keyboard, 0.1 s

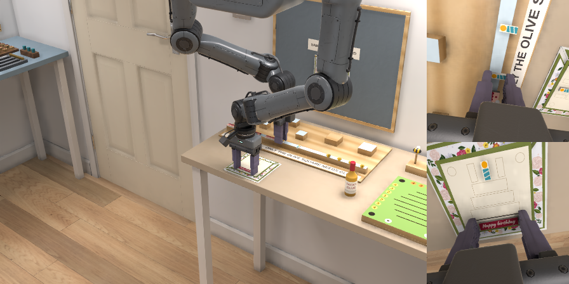R 68 944 1524, 0 100 0, 77 0 -63, 58. L 198 919 1667, 0 100 0, -62 0 -78, 19. Base. Camera 963, -2 48 87, 100 4 0

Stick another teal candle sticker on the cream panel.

R> r1 z10 L> r1 x4
